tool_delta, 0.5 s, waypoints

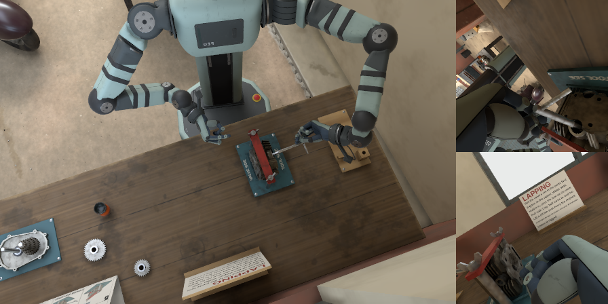R -29 1234 456, 97 17 -16, -16 1 -99, 0, tips 17 37 67, 15 40 104, 5 37 62, -8 34 55. L 199 1194 422, -91 29 -30, 14 -47 -87, 0, tips 12 -46 100, 20 -39 104, 4 -33 99, -9 -36 47. Base. Camera 1335, -2 95 31, 100 2 0

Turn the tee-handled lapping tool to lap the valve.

R501499502500499499500t500500500i500499500m500500500r500500500 L495491494500500539500t506471477i494518489m499510493r500500500 B500500500
